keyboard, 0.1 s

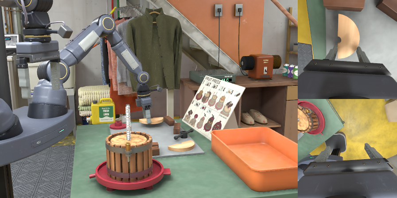R -276 160 861, 0 100 0, -34 0 -94, 110. L -17 485 1706, 11 99 3, 24 0 -97, 61. Base. Camera 1314, 0 22 98, 100 2 0

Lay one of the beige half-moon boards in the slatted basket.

L> a6 r9 s15 e3 x4
